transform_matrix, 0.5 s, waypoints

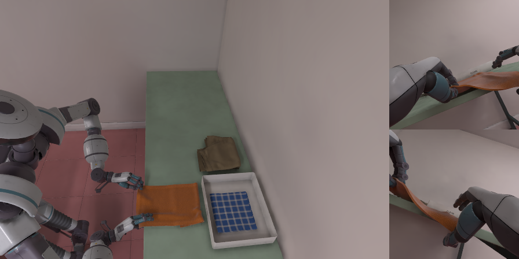R 515 -38 -1, 85 28 -45, 47 -1 88, 94, tips 22 1 154, 30 116 155, 6 116 154. L 476 164 34, 75 -27 -61, -63 0 -78, 0, tips 21 -53 151, 30 -72 155, 6 -69 154. Base. Camera 615 -738 1371, 14 71 -69, 99 -13 6
right matrix: -0.245 0.471 0.848 0.515 0.959 -0.009 0.282 -0.038 0.141 0.882 -0.449 -0.001; gripper: 0.094; thumb: 0.022 0.001 0.154; index: 0.030 0.116 0.155; middle: 0.006 0.116 0.154
left matrix: -0.211 -0.630 0.748 0.476 -0.964 0.005 -0.268 0.164 0.165 -0.777 -0.608 0.034; gripper: 0.000; thumb: 0.021 -0.053 0.151; index: 0.030 -0.072 0.155; middle: 0.006 -0.069 0.154
base: 0.000 0.000 0.000

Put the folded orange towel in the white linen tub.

right matrix: -0.245 0.471 0.847 0.492 0.959 -0.010 0.283 -0.038 0.141 0.882 -0.449 0.015; gripper: 0.081; thumb: 0.022 0.008 0.154; index: 0.030 0.109 0.155; middle: 0.006 0.107 0.154
left thumb: 0.024 -0.070 0.144; index: 0.029 -0.055 0.148; middle: 0.006 -0.062 0.150
